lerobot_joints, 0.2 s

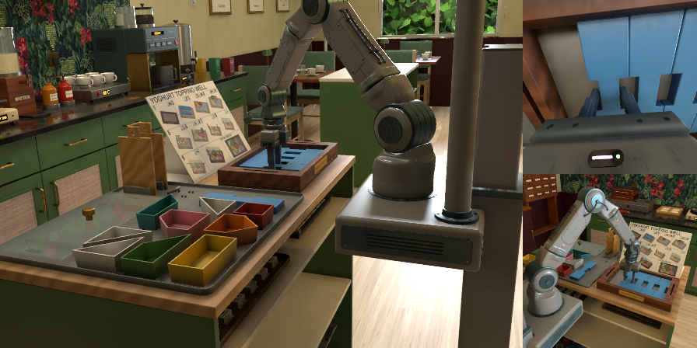R joints 25 36 -5 107 5 38 -34, 490 -237 34, -1 0 -100, 2 -100 0, 41. Torso joints 536. Base. Camera -136 1302 493, 38 -88 -28, -92 -39 -4
{"j1.pos": 24.8, "j2.pos": 35.7, "j3.pos": -5.2, "j4.pos": 107.4, "j5.pos": 4.8, "j6.pos": 37.5, "j7.pos": -33.8, "grip.pos": 37, "t1.pos": 536.5, "forward.pos": 0.0, "left.pos": 0.0, "turn_left.pos": 0.0}

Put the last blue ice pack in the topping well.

{"j1.pos": 24.6, "j2.pos": 33.9, "j3.pos": -5.4, "j4.pos": 107.3, "j5.pos": 4.6, "j6.pos": 39.4, "j7.pos": -33.5, "grip.pos": 37, "t1.pos": 536.5, "forward.pos": -0.1, "left.pos": 0.0, "turn_left.pos": 0.0}
